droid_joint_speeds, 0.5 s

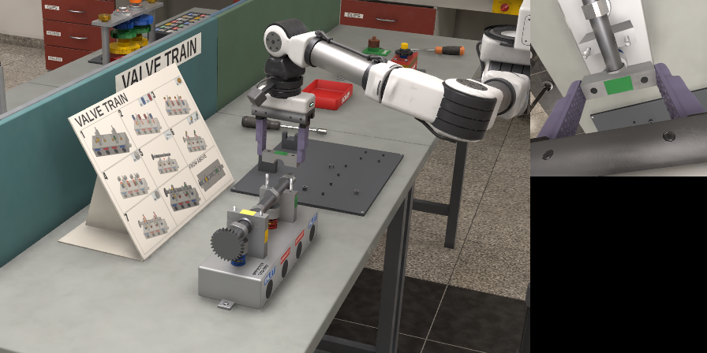R joints -87 97 79 109 -100 -97 72, 633 246 1049, 0 -1 -100, 100 -8 1, 72. Torso joints 687. Base. Camera 146 1753 1671, 30 -87 -39, -94 -34 3

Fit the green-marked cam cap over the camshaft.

[-0.06, -0.03, 0.02, -0.03, 0.04, 0.00, 0.04, 0.44, 0.000, 0.000, 0.000, 0.000]
